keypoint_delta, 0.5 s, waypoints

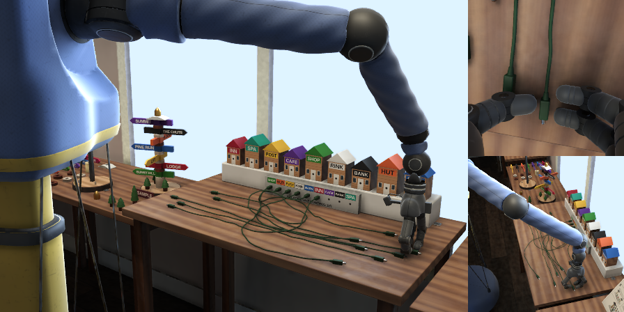R 517 642 1389, -2 100 -9, 55 9 83, 21, tips 0 -22 159, 15 21 160, -15 21 160. Base. Camera 649, 0 25 97, 100 0 0

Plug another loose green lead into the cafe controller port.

R500502499506501508495499492t500505500i500495500m500495500 B500500500
